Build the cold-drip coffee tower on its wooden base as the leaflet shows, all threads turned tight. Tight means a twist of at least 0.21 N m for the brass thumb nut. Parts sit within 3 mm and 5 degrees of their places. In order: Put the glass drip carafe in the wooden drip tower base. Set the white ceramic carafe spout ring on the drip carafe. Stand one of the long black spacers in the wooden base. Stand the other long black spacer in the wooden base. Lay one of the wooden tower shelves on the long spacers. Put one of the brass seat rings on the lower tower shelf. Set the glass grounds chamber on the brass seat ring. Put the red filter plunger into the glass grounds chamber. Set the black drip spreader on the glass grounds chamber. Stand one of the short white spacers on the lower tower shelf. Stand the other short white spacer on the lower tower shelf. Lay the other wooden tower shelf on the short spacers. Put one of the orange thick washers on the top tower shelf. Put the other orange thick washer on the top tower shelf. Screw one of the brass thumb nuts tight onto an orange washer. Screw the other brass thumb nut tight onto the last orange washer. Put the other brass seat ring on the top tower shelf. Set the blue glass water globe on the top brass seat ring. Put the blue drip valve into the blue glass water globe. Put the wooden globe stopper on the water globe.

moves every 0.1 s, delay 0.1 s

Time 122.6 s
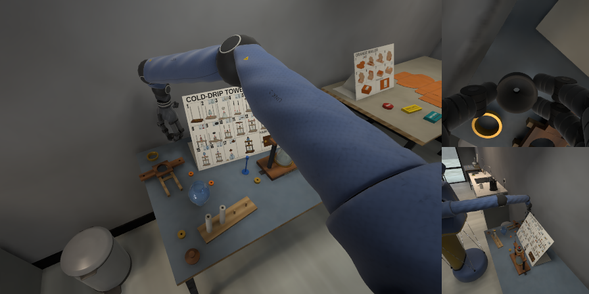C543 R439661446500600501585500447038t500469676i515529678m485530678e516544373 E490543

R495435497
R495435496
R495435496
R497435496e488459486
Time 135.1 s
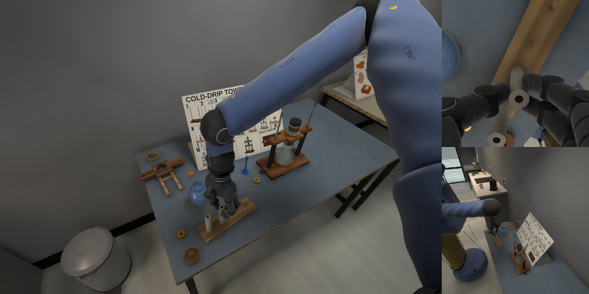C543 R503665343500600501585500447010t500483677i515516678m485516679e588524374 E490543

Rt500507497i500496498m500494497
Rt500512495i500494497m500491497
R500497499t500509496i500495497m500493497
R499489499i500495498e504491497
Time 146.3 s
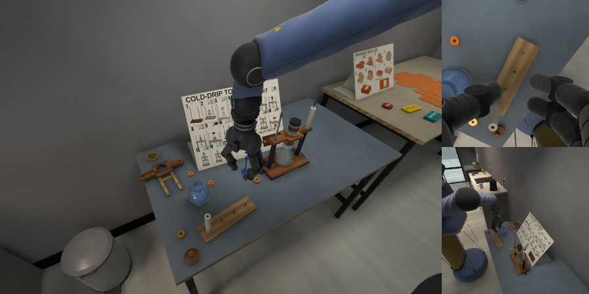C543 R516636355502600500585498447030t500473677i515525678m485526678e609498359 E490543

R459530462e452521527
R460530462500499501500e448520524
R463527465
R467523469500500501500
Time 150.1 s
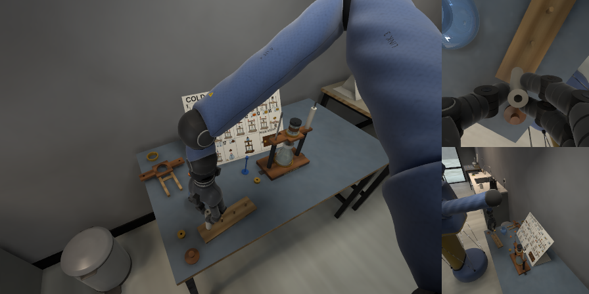C543 R492657335500600500585500447008t500483676i515515678m485514678e574513374 E490543

R519466521t500510496i500493497m500492497e540473485
R526463529t500511496i500492497m500491497e552473481
R530461533499500499500t500512495i500491496m500490496e555475478
R532461534e553478476
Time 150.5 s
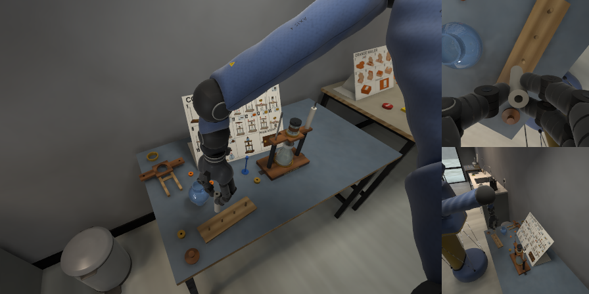C543 R503641347500600500585500447008t500484676i515514678m485514678e593501366 E490543

R532461535e550480474
R532462536i500491497e546482474
R532462536e541484474
R532462535e536486475
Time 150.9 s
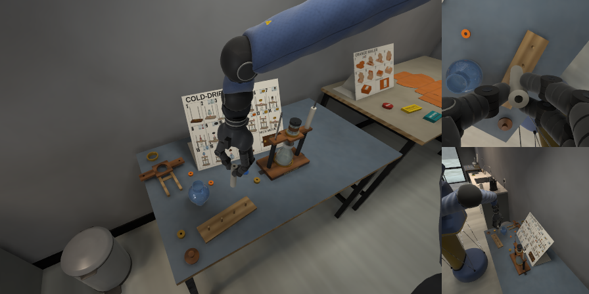C543 R517625363500600499585499447008t500484676i515514678m485514678e614493354 E490543

R532463535500501499500e532488476
R532463536e528489477
R533463536500500499500e523490479
R533463536e519490481
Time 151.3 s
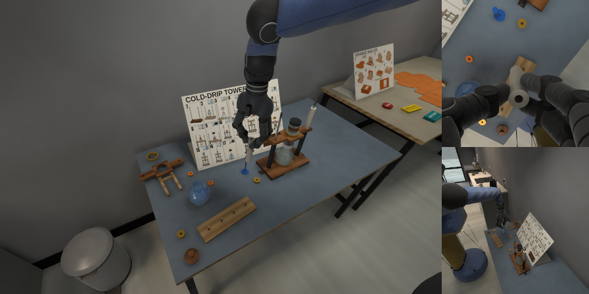C543 R531609379500600498585499447008t500484676i515514678m485514678e627487344 E490543

R532463536e515490483
R532463536e510490485
R533463536
R531464534
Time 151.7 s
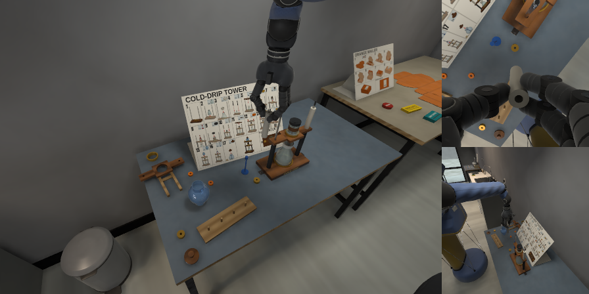C543 R546593396500600498585499447008t500484676i515514678m485514678e633483336 E490543

R528467532500500498500
R523473526
R515481518
R508489509
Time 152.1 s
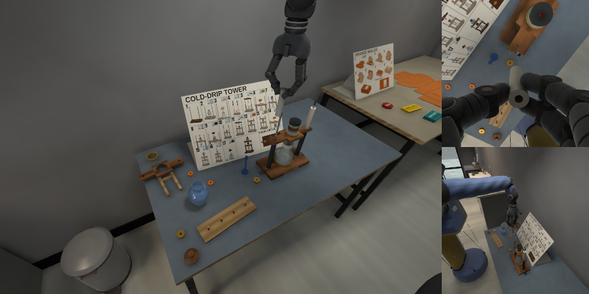C543 R557582407501600498585498447008t500484676i515514678m485514678e633480333 E490543

R503495503
Rt500508497i500494497m500492497
hold
hold
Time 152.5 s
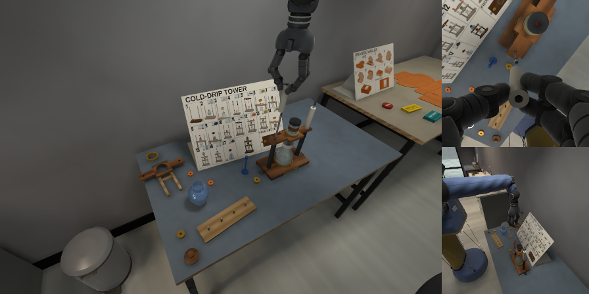C543 R558581408502600498585497447008t500484676i515515678m485514678e632479333 E490543

Ri500493498
hold
R501500501e500501501
R504503504501500501500e502503501
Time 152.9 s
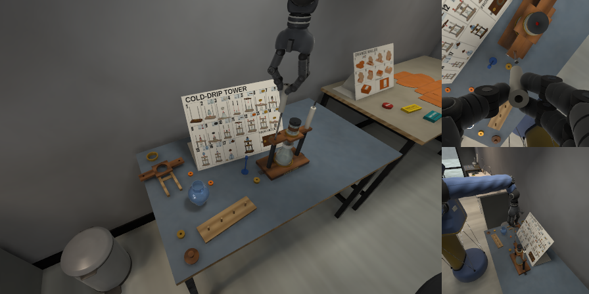C543 R558581409502600498585497447008t500484676i515515678m485514678e632479333 E490543

R504504505
R503504504
hold
R499499499
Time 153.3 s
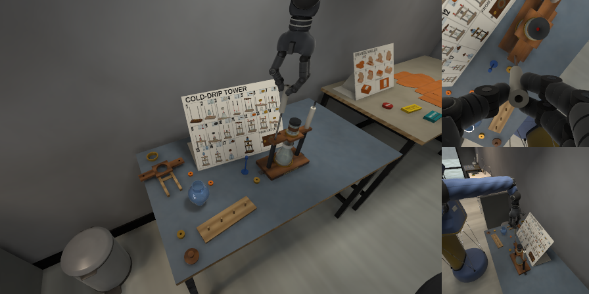C543 R559583411501600499585499447008t500484676i515515678m485514678e633480334 E490543

R499498498
hold
hold
hold
R499500499
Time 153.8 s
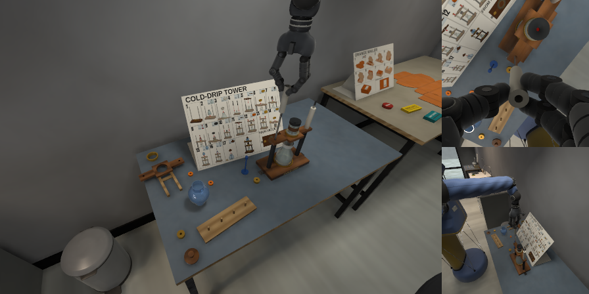C543 R560583411501600499585499447008t500484676i515515678m485514678e633480334 E490543

R499501498
R499502498
R499503498
R499503499
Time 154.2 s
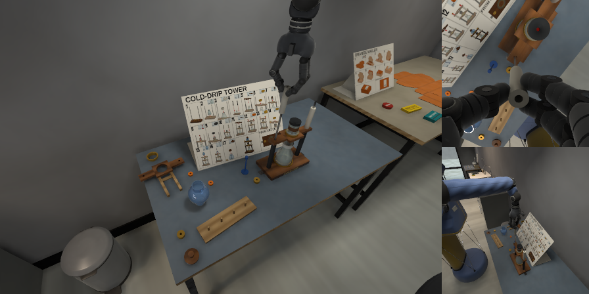C543 R560585411501600499585499447008t500484676i515515678m485514678e633481334 E490543

hold
hold
hold
hold
R499508498
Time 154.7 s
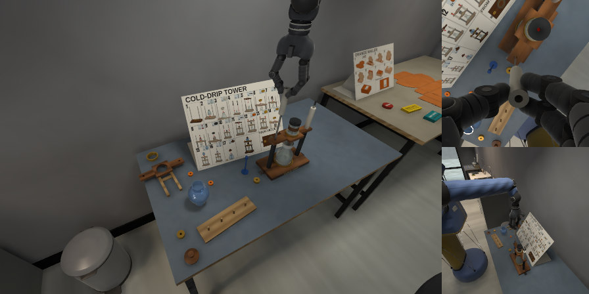C543 R560586411501600499585499447008t500484676i515515678m485514678e633481334 E490543

R499520498
R499532499
R499539499e505520511
R499542499e505521511
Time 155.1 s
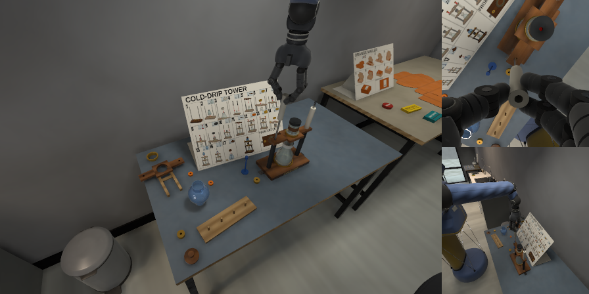C543 R559596411501600499585498447008t500484676i515515678m485514678e634487338 E490543

R499541498t500509496i500492497e504522511
R499535497t500510496m500491497e504520509
R499527498t500512495i500491496m500490496e503517508
R499519498e503513506
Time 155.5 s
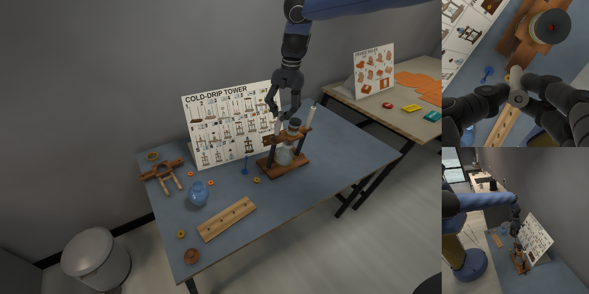C543 R559614411501600498585498447008t500484676i515515678m485514678e635495342 E490543

R499512499t500508497i500493498m500492497e502509504
R499505498i500494498
hold
hold
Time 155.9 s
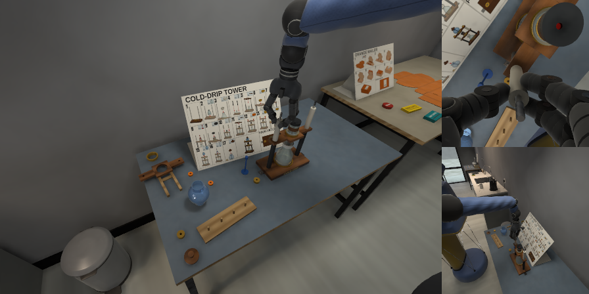C543 R559619411501600499585499447008t500484676i515515678m485514678e635497343 E490543

Rt500509497i500492497
Rt500507498i500494498m500493498
Rt500503499i500498499m500498499
Rt500499500i500501500m500501500
Rt500498500i500502500m500502500
Rt500497500i500503500m500503500
Rt500496500i500504500m500504500
Rt500488500i500513500m500513500
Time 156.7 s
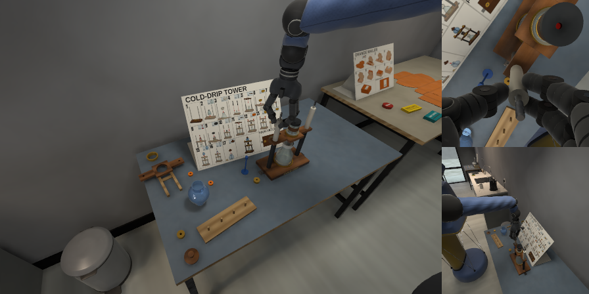C543 R559619411501600499585499447014t500481677i515517678m485517679e635497343 E490543

Rt500481500i500520500m500520500
Rt500475500i500525500m500525500
Rt500475499i500525499m500526499
Rt500484499m500518499
